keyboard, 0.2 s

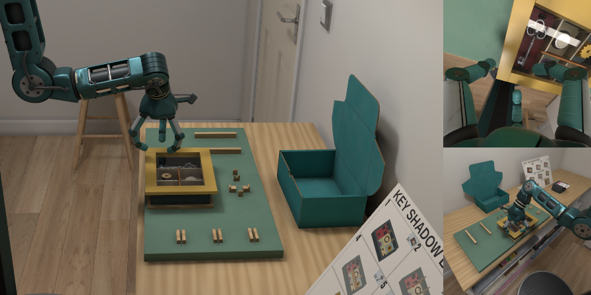R -127 703 1370, 0 100 0, -9 0 -100, 67, tips 0 -51 153, 33 19 145, -32 18 143. Base. Camera 803, 2 45 89, 100 -5 0

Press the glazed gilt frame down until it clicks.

> a10 f2 w10 e2 x14 thumb 0 9 -7 index -3 -2 -3 middle 1 0 -1
